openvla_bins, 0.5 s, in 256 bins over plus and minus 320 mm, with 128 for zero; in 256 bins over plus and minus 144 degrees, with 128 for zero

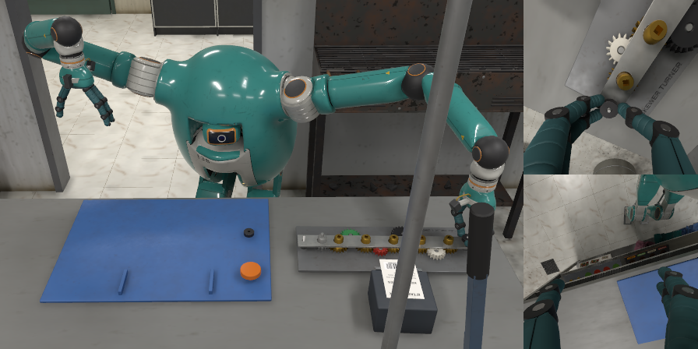R -481 -160 1463, 0 83 56, 97 14 -21, 126, tips 0 -75 146, 12 74 147, -12 74 147. L 492 147 1292, 0 83 56, -43 -50 75, 18, tips 0 18 146, 12 -17 146, -12 -18 147. Base. Camera 902, 0 -83 -56

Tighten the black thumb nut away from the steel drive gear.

128 128 128 128 128 128 255 128 128 128 128 128 128 128 128 128 128 126 127 128 112 117 46 128 133 129 128 125 129 128 124 129 128 128 128
